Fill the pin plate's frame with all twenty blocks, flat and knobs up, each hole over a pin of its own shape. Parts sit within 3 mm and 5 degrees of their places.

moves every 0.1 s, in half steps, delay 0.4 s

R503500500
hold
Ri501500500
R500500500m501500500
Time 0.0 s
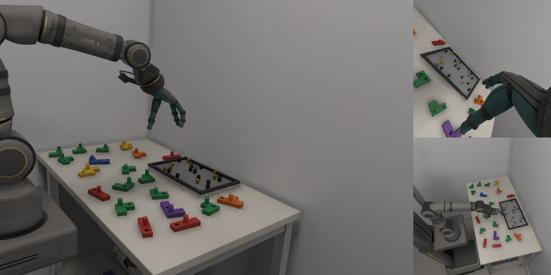C515 R474551473500600500575500566081t513490603i518589604m503590605e392496410

Ri502500500m502500500
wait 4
Ri500499500
Rt500506501i500491501m500494500
Rt500511501i500486501m500488500
R503500500t500512501i500486501m500488500
Rt500512500i500488500m500488500
Rt500511500i500489500m500488500
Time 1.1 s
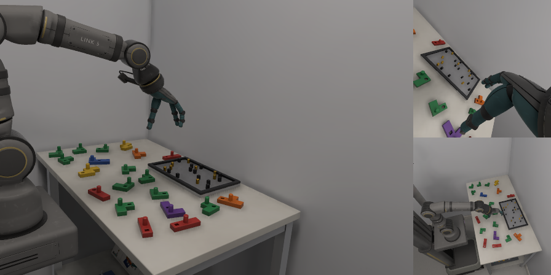C515 R474551473500600500575500566081t513490603i520589604m505590605e392496409

Rt500512500i500490500m500488500
Rt500512500i500488500m500488500
Rt500511500i500494500m500488500
Rt500509500i500494500m500495500
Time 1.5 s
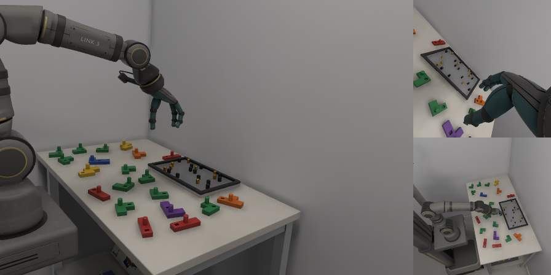C515 R474551473500600500575500566056t513504605i520571606m505575605e392496409

Rt500503500m500495500
Ri500499500m500499500
Rt500505499i500496499m500495499
R510510495500496500500t500502500i500500499m500499500
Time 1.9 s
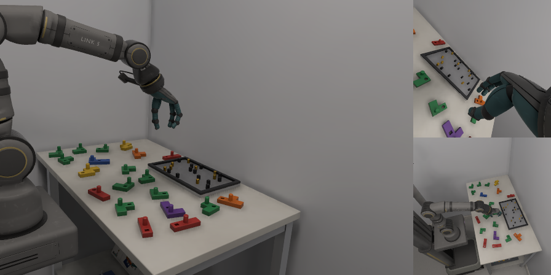C515 R474551473500600500575500566032t513516605i520560606m505562605e392496410

R521524489501490499500
R537550477501480499500
R551576465503468497500i500501501
R553596451506460497500
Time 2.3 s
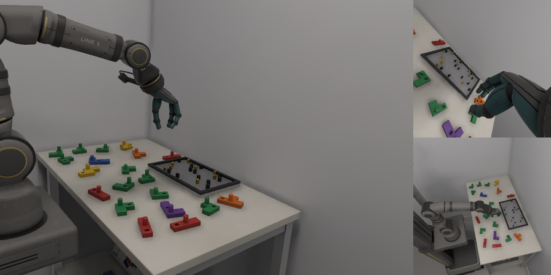C515 R474551473500600500575500566025t513520605i520557605m505557605e392496409

R545606441507456495500
R529612432507456495500
R512616427505454494500
R498616431505458494500
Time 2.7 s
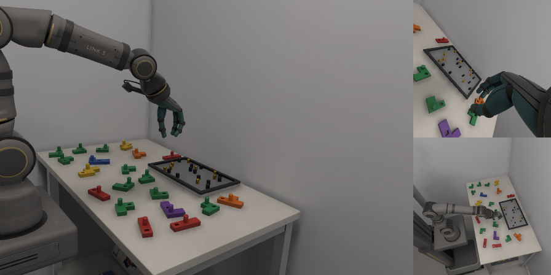C515 R479558469501600501568499573023t513521605i520557605m505557605e396496411

R490612440506464497500
R488596457504474498500
R492570474
R495542487
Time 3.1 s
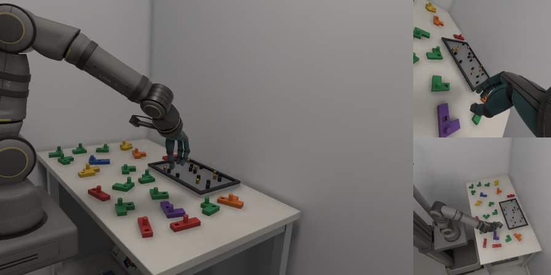C515 R485578459501600505547495588023t513521605i520558606m505557605e407496417

hold
R501506499499498499500
hold
hold
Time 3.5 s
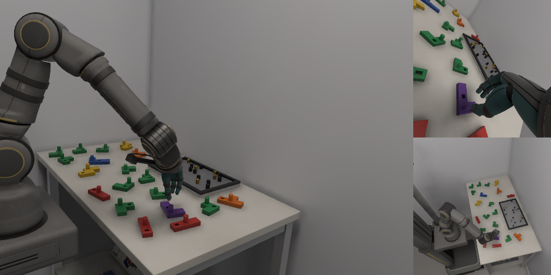C515 R483595450502600508531492595023t513521605i520557606m505557605e417500423

R501502501500500500500t500501500i500498500m500499500
R500516500t500506500i500494500m500495500
R500530500i500494500
R500534500t500506500i500493500m500495500
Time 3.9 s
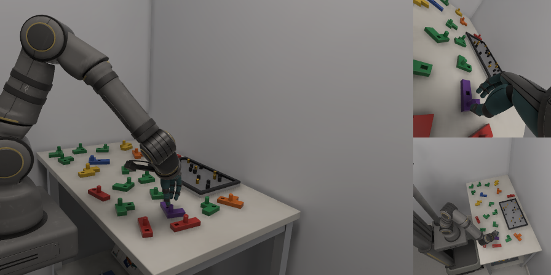C515 R483597450502600507530492595023t513521605i520557606m505557605e419500423

R500526500t500505500i500493500m500495500
R500514500t500505500i500493500m500495500
Rt500505500i500493500m500494500
Rt500503499i500497499m500499499
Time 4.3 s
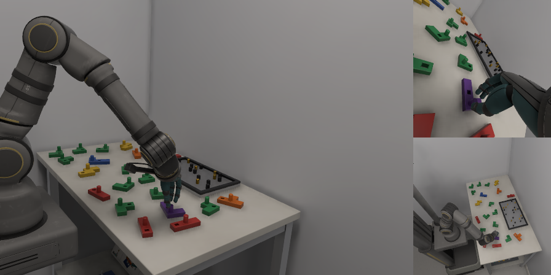C515 R483599450502600507530492595015t513525605i520553606m505553605e421501424

Rt501507497i499496498m500497498
Ri499497498
hold
Rt500506498
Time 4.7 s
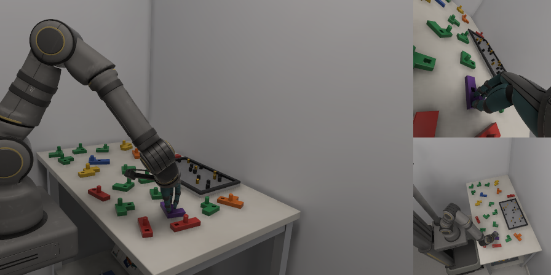C515 R483603450502600508530492595007t513529605i521547607m505549606e423502425

hold
R501482501
R501450501
R504422504
R509416511500498500500
R526430537500492500500
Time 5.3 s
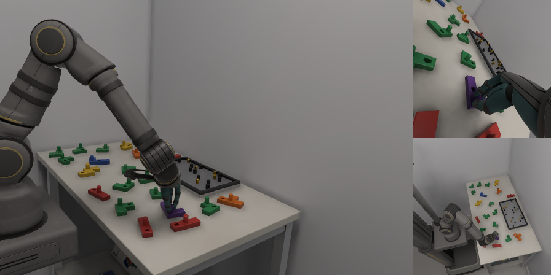C515 R483603450502600507530492595006t513530604i521546606m505549605e423502425

R552452577500484500500
R575474614501476501500
R592488640501472501500
R598498651500472500500
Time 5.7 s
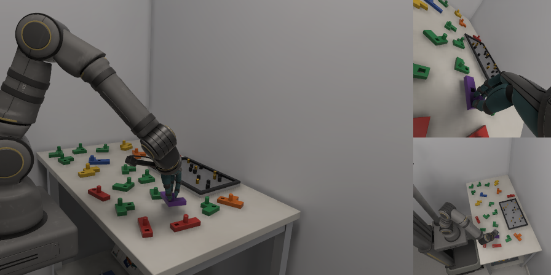C515 R483592450503600507530492595006t513530604i521546606m505549605e416499422

R600502655500472500500
R589510643501472499500
R575520619503476500500
R554526584503484500500
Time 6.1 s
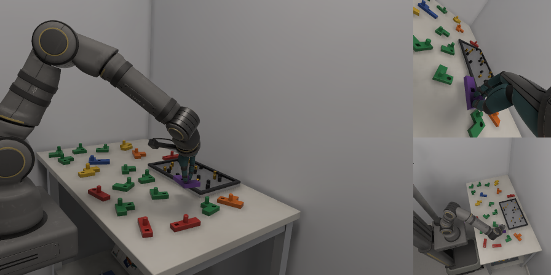C515 R494586467501600507518492598006t513530604i521546606m505549605e424504429

R532524548
R515518522503496497500
hold
R501504501501500499500
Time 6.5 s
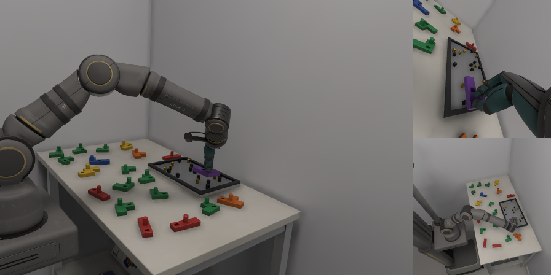C515 R509587491499600507502493600006t513530604i521546606m505549605e440520441

hold
Rt502506498
hold
R500500500
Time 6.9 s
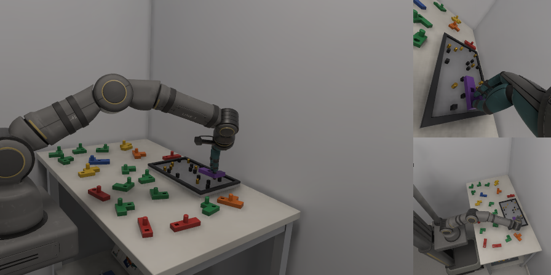C515 R513591498499600507498493600006t513530604i521546606m505549605e445529443

R501508499507504498500
R501516496511508497500
R500520494
R500520497t500504499
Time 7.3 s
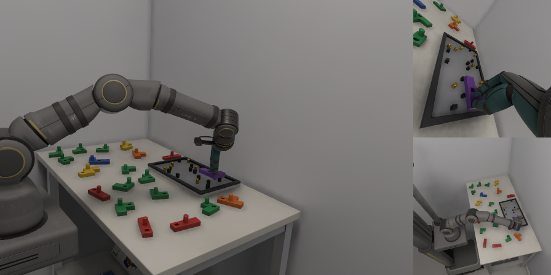C515 R513591498499600508498492600006t513530604i521546606m505549605e445529443

R499520499i499497499m500498499
R500518500e500508508
R500516500
R499516501
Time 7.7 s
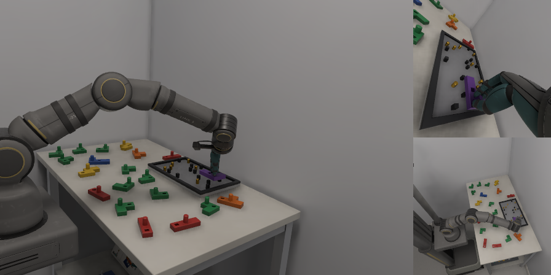C515 R513593497501599512501488599006t514530604i521547606m505549605e445527442

R499518501
R500518500
R501514499
hold
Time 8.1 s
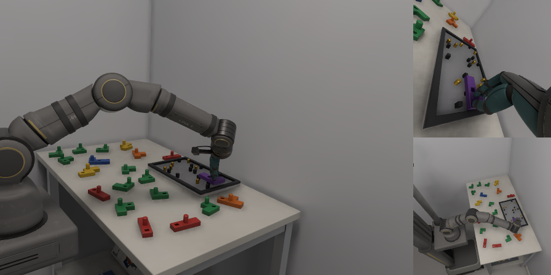C515 R513597497501599512502488599006t513529604i520547606m505549605e445528443

hold
hold
R500498500t500502499i499499499m500499499
R500496500t501500500i500499500m500499500
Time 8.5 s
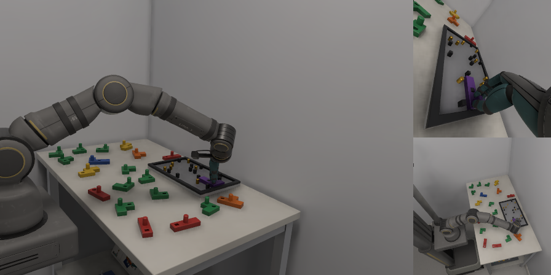C515 R513600498501599512501488599006t513529604i520547606m505549605e446529444

Rt500499500i500501500m500501500
Rt500498500i500502500m500502500
Rt500498500i500503500m500503500
Rt500497500i500503500m500503500
Rt500497500i500504500m500503500
Rt500498500i500505500
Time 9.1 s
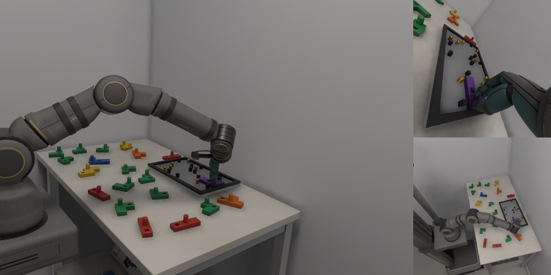C515 R513600498501599512501488599008t513528604i521547606m505550606e446529443

R500484500t500496500i500507500m500504500
R499458499
R487442505
R467444513500496500500
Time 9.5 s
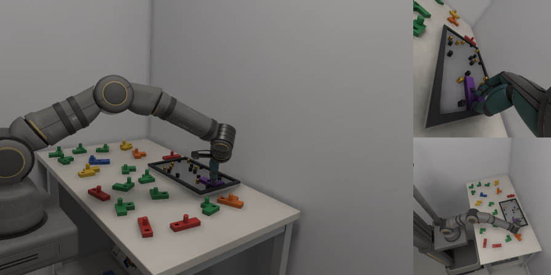C515 R513599498501599512501488599014t513525604i520551606m506553605e446529443

R435460527500492500500
R397478542499486501500
R368492550499482501500
R350498553497480500500
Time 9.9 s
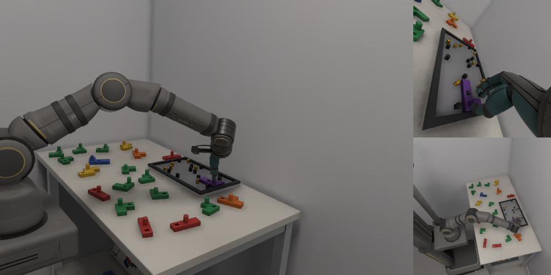C515 R513594498501599512501488599023t513522604i520557606m506557605e444527443

R344498547497480500500
R341498545496480502500
R341498539496480502500e426456489
R340500536499482501500e429460487
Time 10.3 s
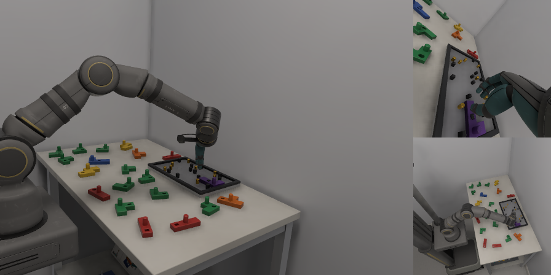C515 R498589504500599512495488599023t513522604i520558606m506557605e435517444

R340500531499482501500
R338500526499482501500
R337498522497482500500
R337498519497482500500
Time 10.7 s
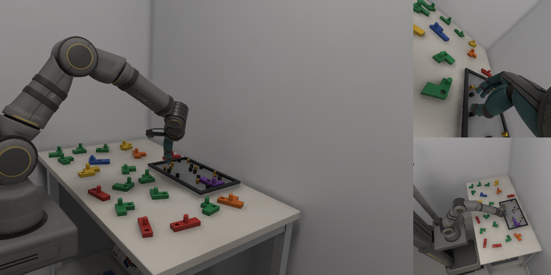C515 R470589512499599511483489598023t513522604i520558606m506557605e422508442

R338500515497482500500
R339506514499484501500
R352516509499486501500
R376530506499488501500
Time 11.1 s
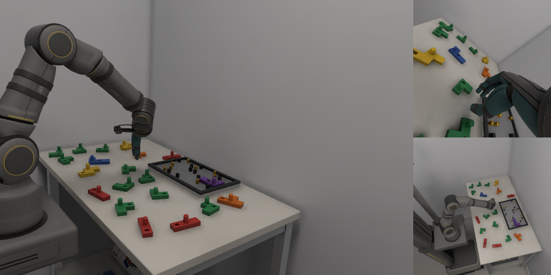C515 R442589516498600510473490596023t513522604i520558606m506557605e411502438

R411538503499490501500
R449538500
R477528498
hold
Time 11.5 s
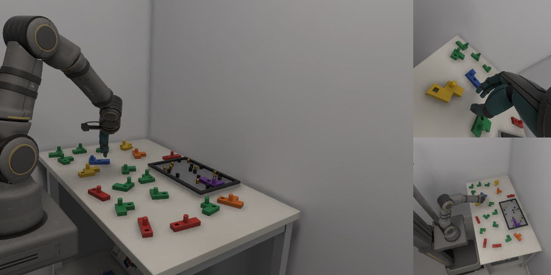C515 R415590519498600508464491593023t513522604i520558606m506557605e404499434

R500504500500500500500
hold
hold
hold
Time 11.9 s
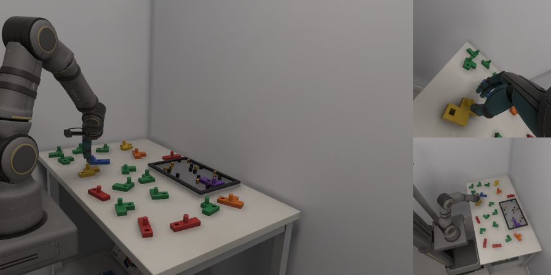C515 R403596519497600507460492592023t513522604i520558606m506557605e403500436

hold
hold
hold
R503498500
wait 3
R501516499t500505501i500493500m500495500
R501530499
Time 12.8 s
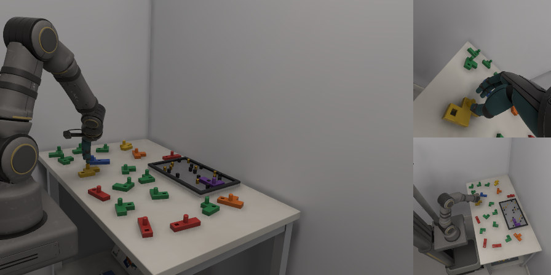C515 R403597519497600507461492592023t513522604i520558606m506557605e403500436

R501534499t500505500i499493500m500494500
R501526499500498500500t500506500i499493500m500494500
Rt500506500i500493500m500494500
R501506499t500506500i500493500m500494500
Rt500503499i500497499m500498499
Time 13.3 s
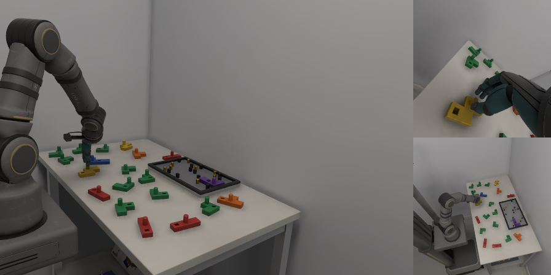C515 R403600519497600507460492592015t513525605i521552606m506553606e404500438

Rt501507497i499496498m500497498
hold
hold
hold
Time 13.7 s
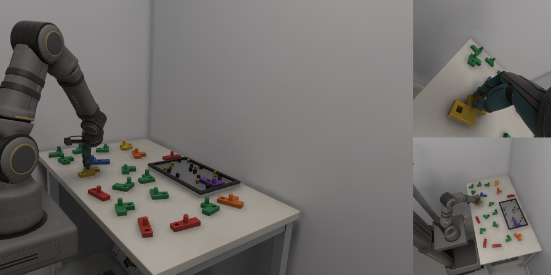C515 R402602519497600507460492591006t513529606i521547607m506549606e405501440

R501466499
R503432500500502500500
R510412504500504500500
R524418506500510500500
R563442520500528500500
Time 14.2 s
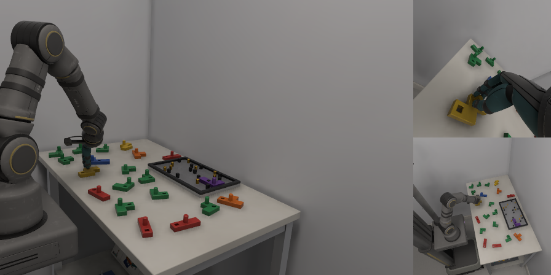C515 R402603519497600507460492591006t513529604i521547606m506549605e405501440

R604462532500548500500
R638480541500566500500
R658492540500576500500
R667498533500582500500
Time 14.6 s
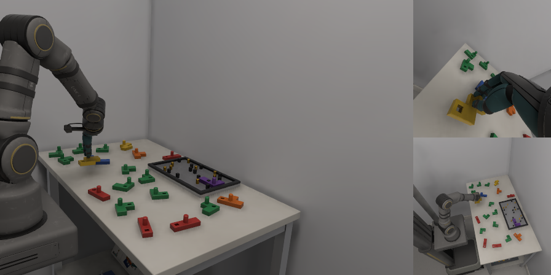C515 R404591519497600507462492592006t513529604i521547606m506549605e402499433

R671500526500588500500
R672500516500592500500e485528567
R672500504500596497500e469540582
R669502489500598497500e455552594
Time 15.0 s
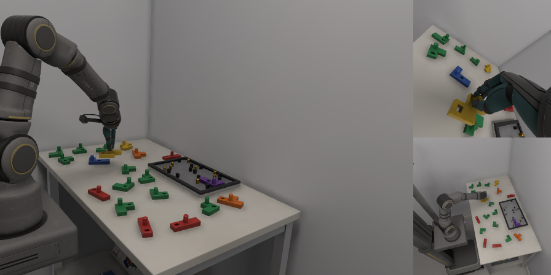C515 R424586526499600508494492600006t513529604i521547606m506549605e404499435

R663502475500598494500
R640508468501588496500
R610514468501572496500
R571518475500546497500
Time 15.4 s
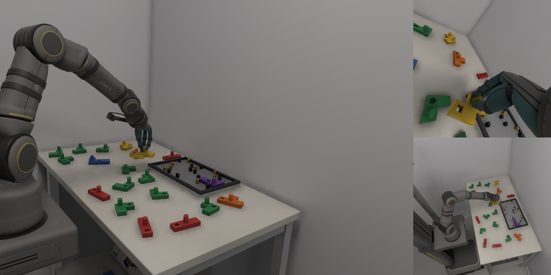C515 R453587529502600506546494589006t513529604i521547606m506549605e403504446

R538520485500526497500
R515514492
hold
hold
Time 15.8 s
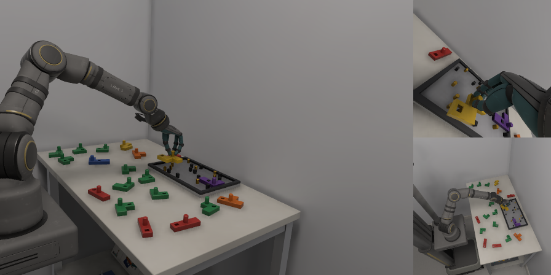C515 R478588525505600504584493554006t513529604i521547606m506549605e397515461

hold
hold
hold
hold
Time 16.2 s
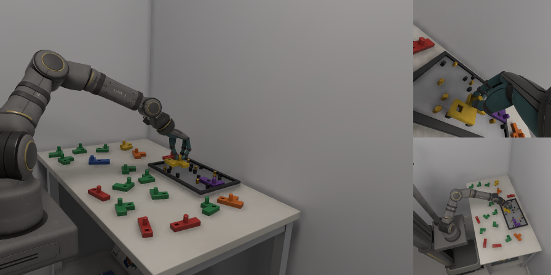C515 R483591523507600503589492544006t513529604i521547606m506549605e397519465

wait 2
R501508499494500500500
R504518498490498499500
R503522500
R503522500
R501518499
R500518497
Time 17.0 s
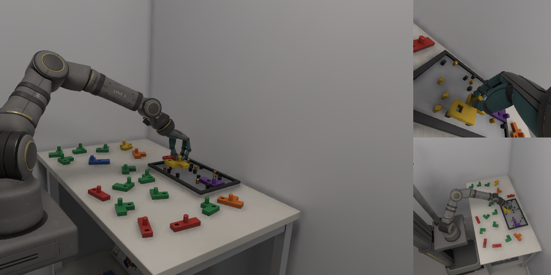C515 R483591523507600502589493544006t513529604i521547606m506549605e397520465

R500518497
R500518500
R500518500t502506498i498496498
R500518500
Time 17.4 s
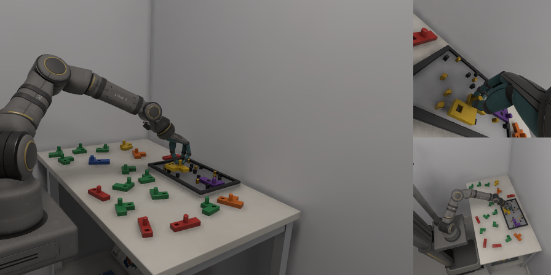C515 R483595523508600499589494545006t513529604i521547606m506549605e397522467

hold
R501506499
Rt501505499
Ri500497499m499498499
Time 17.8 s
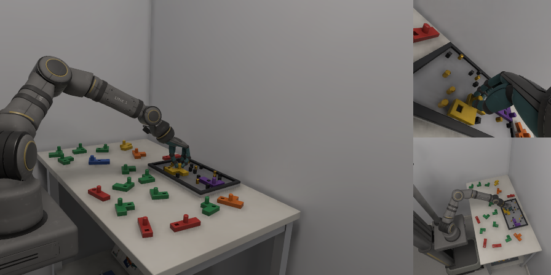C515 R483599523508600499589494545006t513529604i520547606m506549605e398523468

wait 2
R501498499t500503500i499499500m500499500
R501496499t500499500i499500500m501500500
Ri499501500m501501500
Rt500498500i500501500m500502500
Rt500498500i500502500m500503500
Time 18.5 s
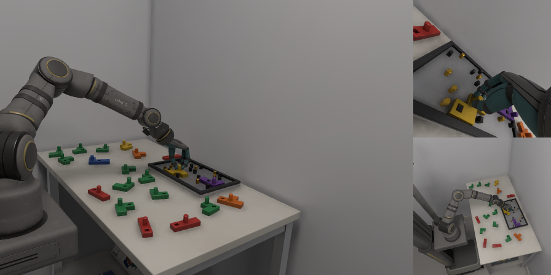C515 R483600523508600499589494545006t514529605i520547605m505548605e398524468

Rt500497500i500503500m500503500
Ri500504500m500503500
Ri500505500
Rt500502500i500501500m500499500
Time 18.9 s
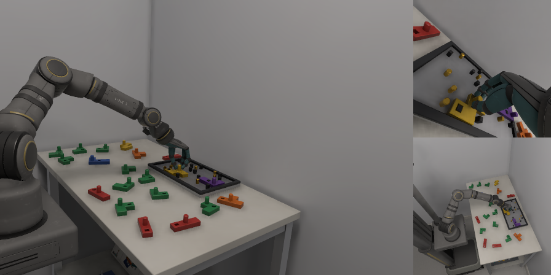C515 R483599523508600499589494545010t513527605i520548606m506550605e398524468

R501482499t500497500i500505500m500504500
R501458499
R484444499500504500500
R457448499500510500500
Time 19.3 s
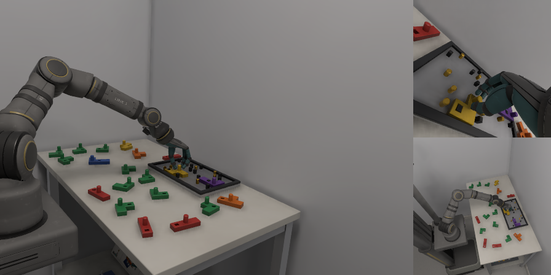C515 R483599523508600499589494545016t513524605i520553606m506553605e398524468

R412466501503522500500
R368482502503534500500
R336496502506542500500e344548485
R323502502504546498500
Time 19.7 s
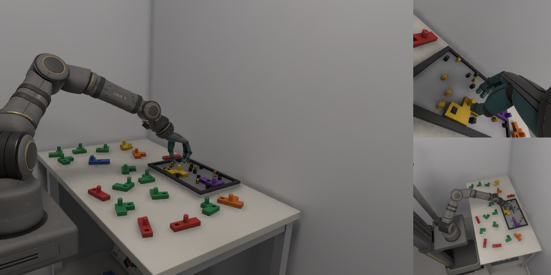C515 R481593523508600499589494544022t513522605i520557606m506557605e396522467

R334512501504544498500
R361526501503538500500
R402536501503528500500
R443538500500516500500
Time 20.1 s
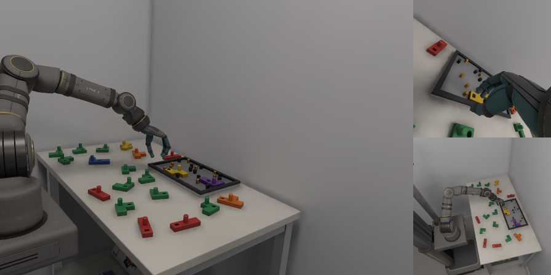C515 R459590523507600500596493526023t513521605i520557606m506557605e377524465

R474528498
hold
hold
hold
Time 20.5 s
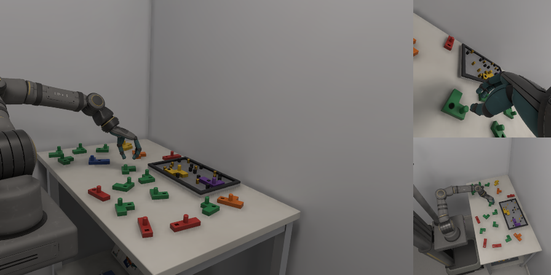C515 R436594523508600501599492506023t513521605i520557606m506557605e358534460

R503502500t500503500i500498500m500499500
R501516501t500507500i500493500m500495500
R501532501500500503500
R501534501t500506500i500493500m500494500
R503528500t500506500i500493500m500494500
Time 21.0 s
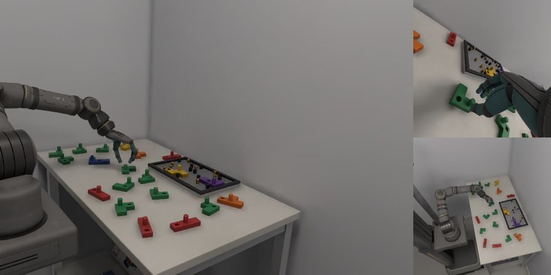C515 R434597523508600500600492504023t513521605i520557606m506557605e356537459

Rt500506500i500493500m500494500
Rt500502499i500494499m500499499
Rt500506497i499497498m500498498
Rt500508497i499497498m500497498
